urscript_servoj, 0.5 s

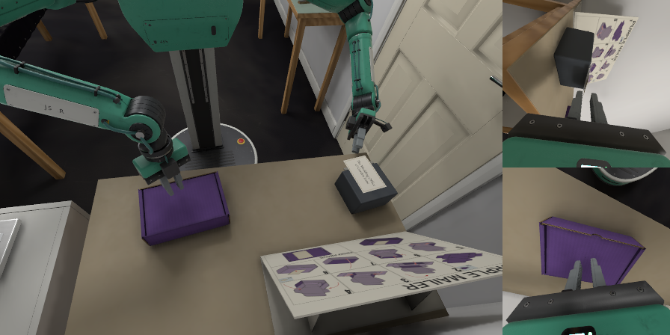R joints 98 31 -116 111 77 -62 55, 547 -95 107, 19 6 -98, -48 87 -4, 18. L joints -33 64 0 100 17 36 -53, 492 460 76, 84 -55 0, 0 1 100, 16. Torso joints 655. Base. Camera 887 5 670, -53 16 -83, 22 98 4
servoj([1.7188, 0.5374, -2.0297, 1.9446, 1.3459, -1.0820, 0.9605]) # right
rq_move(213) # right
servoj([-0.5674, 1.1237, 0.0056, 1.7422, 0.2938, 0.6242, -0.9220]) # left
rq_move(218) # left
set_torso([0.655])
set_base([0.000, 0.000, 0.0000])

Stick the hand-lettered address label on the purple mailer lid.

servoj([1.7370, 0.5338, -2.0224, 1.8506, 1.5021, -1.0793, 0.4323]) # right
servoj([-0.5637, 1.1211, 0.0010, 1.7399, 0.2925, 0.6238, -0.9221]) # left
set_torso([0.656])
set_base([0.000, 0.000, -0.0002])
